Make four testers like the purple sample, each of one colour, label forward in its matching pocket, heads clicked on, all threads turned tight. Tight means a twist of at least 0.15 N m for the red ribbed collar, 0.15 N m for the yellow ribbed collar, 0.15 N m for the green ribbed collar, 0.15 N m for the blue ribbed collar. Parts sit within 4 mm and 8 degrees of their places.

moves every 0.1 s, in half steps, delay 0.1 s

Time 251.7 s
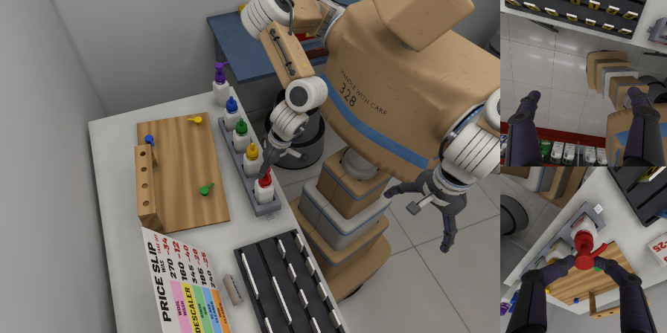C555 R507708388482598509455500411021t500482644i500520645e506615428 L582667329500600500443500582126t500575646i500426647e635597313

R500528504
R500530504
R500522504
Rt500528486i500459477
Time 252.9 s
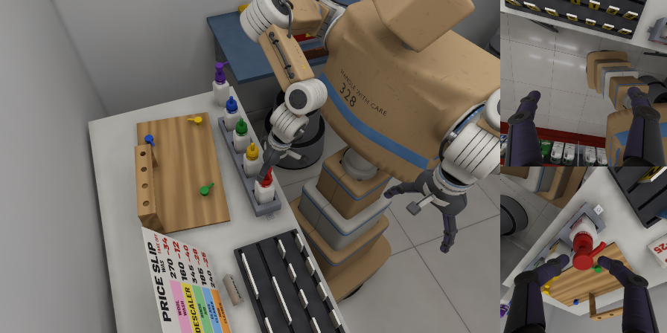C555 R507709388482598509455500411042t500470646i500529646e505616428 L582667329500600500443500582126t500575646i500426647e635597313

hold
hold
hold
hold
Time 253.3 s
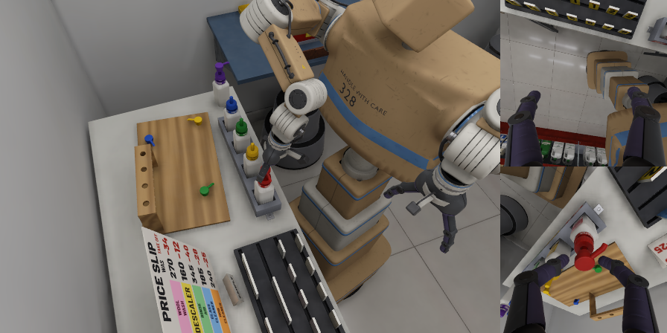C555 R507709388482598509455500411043t500470646i500530646e505616428 L582667329500600500443500582126t500575646i500426647e635597313

hold
hold
R504482502
R506462502
R501448513499496502500e512462518
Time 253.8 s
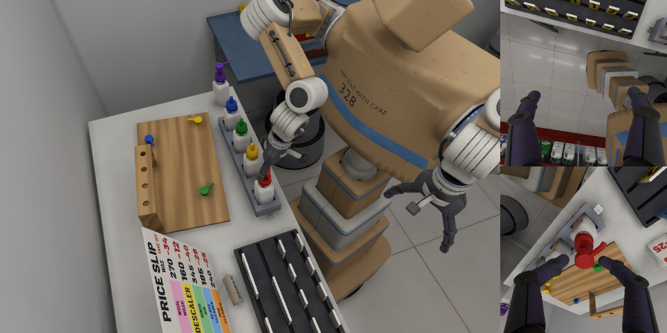C555 R508706388482598509455500411043t500470646i500530646e506614429 L582667329500600500443500582126t500575646i500426647e635597313

R493442532499494502500t500498500i500502500
R471458564501490503500
R448480591501484503500
R437494606500482504500
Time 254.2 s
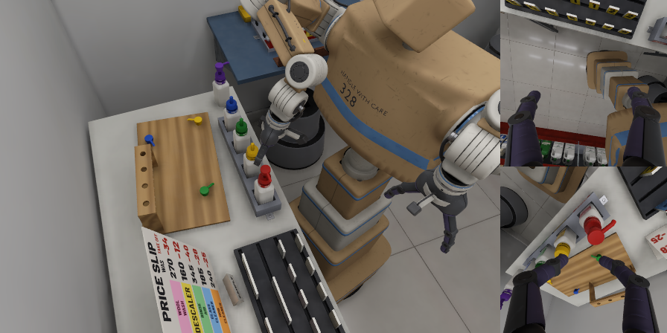C555 R502697400479597508462499407046t500468646i500531646e500606441 L582667329500600500443500582126t500575646i500426647e635597313

R435500611500482504500e448488602
R437506612500480504500e454494607
R437512612500480504500
R437520610501480507500
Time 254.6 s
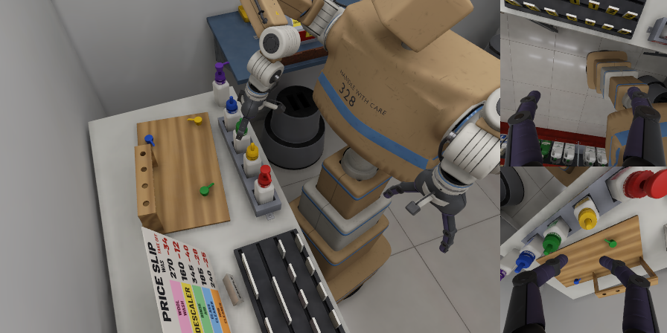C555 R487699423475597503476497403046t500468646i500531646e489605466 L582667329500600500443500582126t500575646i500426647e635597313

R437530606501482507500
R438540604502482505500
R441548601504482506500e476556607
R442554599503480508500e488562608
